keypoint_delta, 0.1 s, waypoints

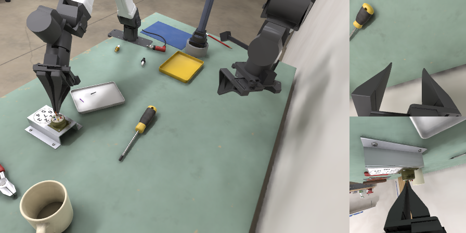R -241 479 444, 7 51 -85, 100 1 9, 3. L 220 389 502, -7 99 -8, 93 10 36, 75. Camera 555, 11 71 69, 99 -15 0

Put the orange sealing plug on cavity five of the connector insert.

R501500500503500500494500499 L499500502501500497501500498
